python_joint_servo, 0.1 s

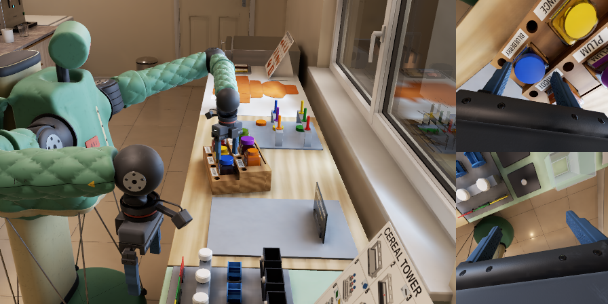R joints 14 110 -7 105 110 -92 12, 564 -686 291, 0 0 -100, 0 -100 0, 110. L joints 102 52 -96 130 98 -87 -144, 576 166 133, 0 0 -100, 66 76 -1, 68. Torso joints 499. Base. Camera 824 -1337 860, -14 89 -43, 99 17 2
right.servo_j([0.252, 1.914, -0.124, 1.837, 1.927, -1.611, 0.210])
right.gripper.move(0.110)
left.servo_j([1.782, 0.913, -1.682, 2.270, 1.704, -1.525, -2.510])
left.gripper.move(0.068)
torso.move(0.499)
base.move(0.000, 0.000, 0.000)

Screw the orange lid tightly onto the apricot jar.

right.servo_j([0.253, 1.915, -0.124, 1.838, 1.927, -1.611, 0.211])
left.servo_j([1.831, 0.972, -1.661, 2.258, 1.763, -1.570, -2.550])
